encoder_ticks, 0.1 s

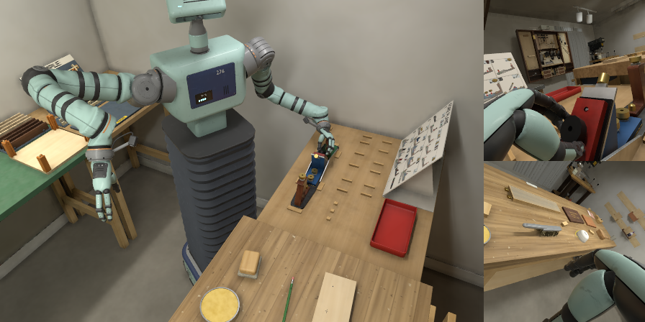R joints 30 114 -28 118 -121 73 -137, 397 -463 421, 0 0 -100, 87 -50 0, 81, tips 13 -10 103, 18 89 104, 3 90 105. L joints -31 22 29 87 133 -71 -41, 215 433 72, 38 -60 -71, -92 -12 -39, 27, tips 14 -21 104, 17 -66 106, 6 -54 103. Torso joints 431. Base. Camera 1144 -491 1081, -68 37 -63, 52 86 -5
2391,3342,1732,3387,666,2881,493,81,13,-10,103,18,89,104,3,90,105,1690,2298,2375,3043,3556,1238,1580,27,14,-21,104,17,-66,106,6,-54,103,431,0,0,2048

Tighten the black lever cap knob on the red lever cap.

2389,3352,1724,3387,677,2864,497,81,13,-10,103,18,89,104,3,90,105,1719,2310,2382,2992,3626,1129,1491,6,16,-44,96,18,-43,101,4,-47,101,431,0,0,2048
